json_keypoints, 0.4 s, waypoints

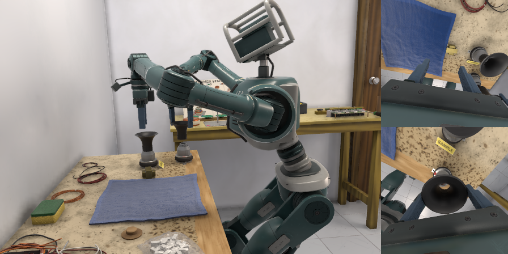R 357 -115 165, -1 0 -100, 79 -61 0, 94. L 461 128 217, 0 0 -100, 17 -99 0, 68. Base. Camera 185 1216 422, 10 -98 -20, -99 -9 -4
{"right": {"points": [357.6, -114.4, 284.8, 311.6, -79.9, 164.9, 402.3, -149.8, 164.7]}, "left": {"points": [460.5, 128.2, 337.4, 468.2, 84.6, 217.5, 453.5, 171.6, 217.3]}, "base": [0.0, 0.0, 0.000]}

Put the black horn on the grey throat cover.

{"right": {"points": [352.9, -112.2, 279.2, 308.2, -78.7, 159.6, 395.2, -146.0, 158.8]}, "left": {"points": [460.5, 128.0, 337.8, 468.3, 84.4, 217.9, 453.6, 171.4, 217.7]}, "base": [-0.1, 0.1, 0.000]}
